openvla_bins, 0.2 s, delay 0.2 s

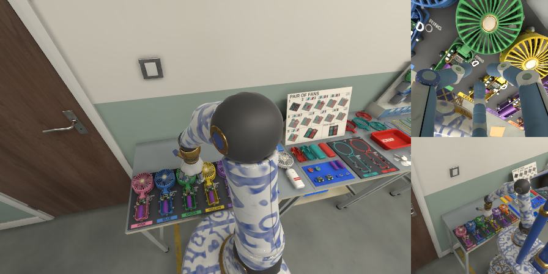R -54 184 708, 0 68 73, 92 -28 26, 25, tips 0 -21 147, 17 10 146, -17 10 147. Base. Camera 731, 0 -69 -73

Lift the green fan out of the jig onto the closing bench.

125 125 131 127 110 108 140 128 119 128 136 132 128 120 133 128 128 128 128
